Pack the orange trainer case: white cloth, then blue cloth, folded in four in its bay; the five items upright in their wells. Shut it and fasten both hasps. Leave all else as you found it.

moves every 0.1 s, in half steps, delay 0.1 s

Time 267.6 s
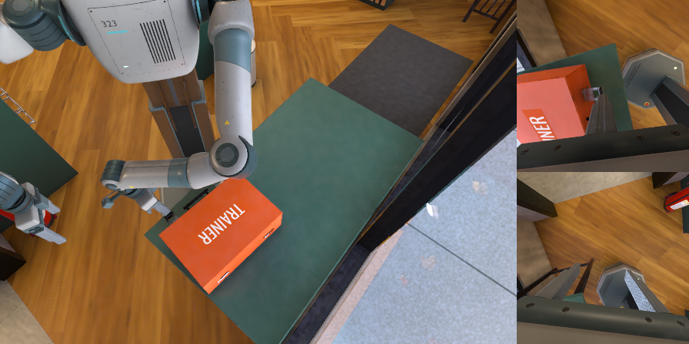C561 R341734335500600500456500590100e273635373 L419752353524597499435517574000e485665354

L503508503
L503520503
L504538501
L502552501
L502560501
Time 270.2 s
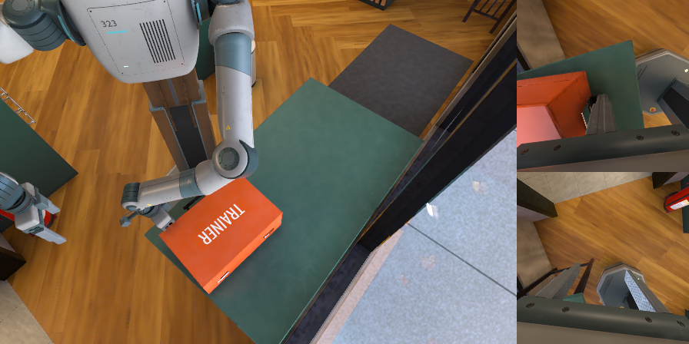C561 R341735336500600500456500590100e273635373 L424775348524597499434517574000e485675359

L478460560
L501448575
L531436583
L558428590e562474492
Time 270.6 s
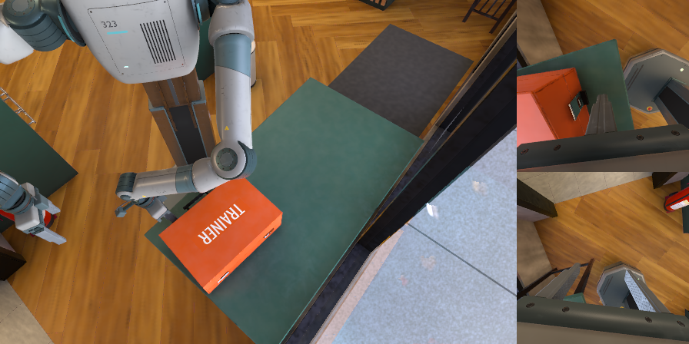C561 R341734335500600500456500590100e273635373 L421770355524597499435517574000e485675359

L576426595e572472493
L586426598
L596438598
L606450593
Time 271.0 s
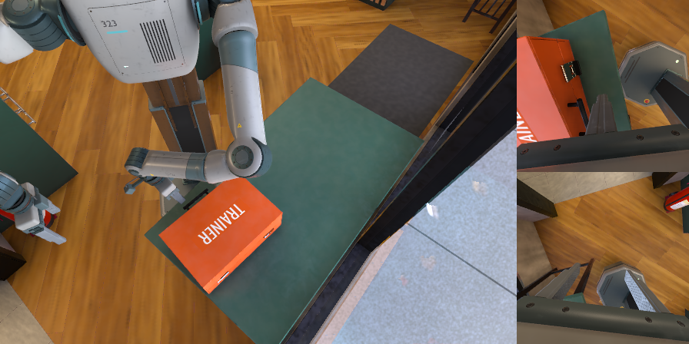C561 R341735335500600500456500590100e273635373 L431759370524597498435517574000e496671358

L613468587
L614484578
L599492564e582496526
L576498549e561494521
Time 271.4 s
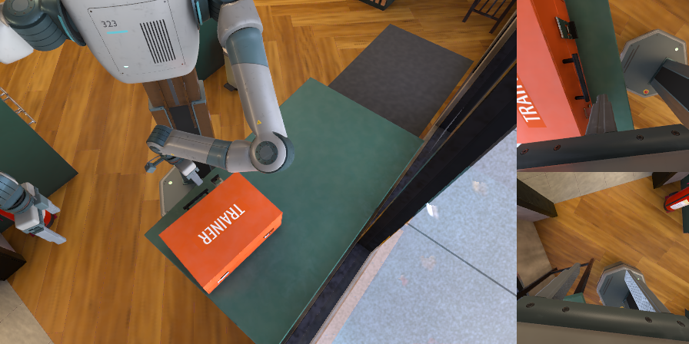C561 R341734336500600500456500590100e273635373 L450752385524597498435517574000e515670362

L547498531
hold
hold
hold
